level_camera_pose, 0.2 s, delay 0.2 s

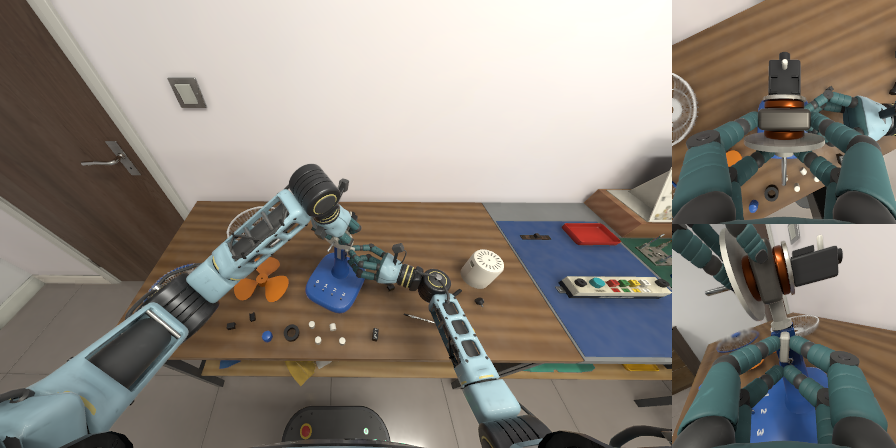R 51 535 371, -89 5 45, 45 23 86, 7, tips 19 -10 130, 19 13 131, -19 6 131, -19 -7 131. L 5 439 378, 19 91 36, 88 0 -47, 46, tips 19 31 130, 19 -31 131, -19 -16 128, -19 17 128. Base. Head 0 47. Camera 680, 0 73 68, 100 0 0
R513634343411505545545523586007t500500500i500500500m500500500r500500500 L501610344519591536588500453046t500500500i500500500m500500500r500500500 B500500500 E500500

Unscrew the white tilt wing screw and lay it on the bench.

R516634340411505545544534583027t500490501i500509500m500514500r500488500 L501610344519591537588500453031t500477493i497535486m497516493r497484493
